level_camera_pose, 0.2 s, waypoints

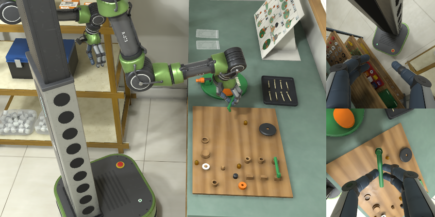R 267 1135 1233, 35 94 3, 84 -29 -47, 5, tips 0 -11 145, 12 11 146, -12 10 147. L -314 1157 1515, 9 92 -39, -63 36 69, 49, tips 0 34 146, 12 -32 146, -12 -33 147. Base. Camera 2118, -1 69 72, 100 1 0
R567784558535594503584471453005t500500500i500500500m500500500 L422789629509592461437536569049t500500500i500500500m500500500 B500500500

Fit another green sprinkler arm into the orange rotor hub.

R565782568544589511590457490000t500515493i500487494m500485494 L422789629509592461437536569050m500499500
